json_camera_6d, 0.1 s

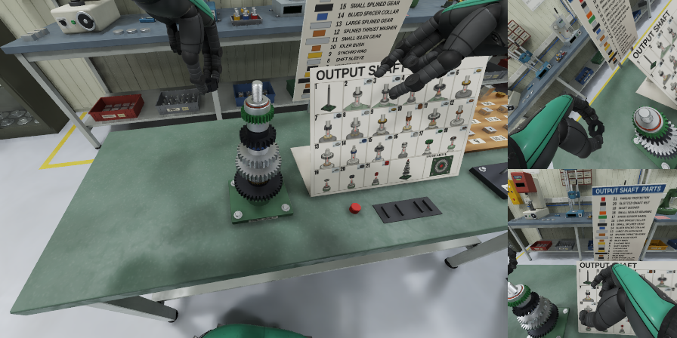R 203 -134 286, -59 48 65, 10 -75 65, 32, tips 16 15 125, 15 79 126, 6 44 74, -10 40 66, -21 39 60. L -80 -151 326, 2 66 75, -20 74 -64, 26, tips 16 -26 124, 23 -67 125, 7 -66 126, -10 -43 56, -22 -42 51. Base. Camera 431, -3 -66 -75
{"right": {"position": [0.203, -0.134, 0.286], "rotation": [-0.801, -0.452, -0.392, 0.103, -0.750, 0.653], "gripper": 0.032, "thumb": [0.016, 0.015, 0.125], "index": [0.015, 0.079, 0.126], "middle": [0.006, 0.044, 0.074], "ring": [-0.010, 0.040, 0.066], "little": [-0.021, 0.039, 0.060]}, "left": {"position": [-0.080, -0.151, 0.326], "rotation": [0.979, 0.138, -0.150, -0.203, 0.737, -0.644], "gripper": 0.026, "thumb": [0.016, -0.026, 0.124], "index": [0.023, -0.067, 0.125], "middle": [0.007, -0.066, 0.126], "ring": [-0.010, -0.043, 0.056], "little": [-0.022, -0.042, 0.051]}, "base": [0.000, 0.000, 0.000]}

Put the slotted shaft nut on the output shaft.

{"right": {"position": [0.203, -0.133, 0.286], "rotation": [-0.801, -0.452, -0.392, 0.103, -0.750, 0.653], "gripper": 0.032, "thumb": [0.016, 0.015, 0.125], "index": [0.015, 0.079, 0.126], "middle": [0.006, 0.044, 0.074], "ring": [-0.010, 0.040, 0.066], "little": [-0.022, 0.040, 0.059]}, "left": {"position": [-0.044, -0.150, 0.287], "rotation": [0.962, 0.183, -0.203, -0.271, 0.722, -0.637], "gripper": 0.011, "thumb": [0.017, -0.042, 0.119], "index": [0.022, -0.059, 0.123], "middle": [0.006, -0.057, 0.123], "ring": [-0.010, -0.043, 0.056], "little": [-0.021, -0.042, 0.051]}, "base": [0.000, 0.000, 0.000]}
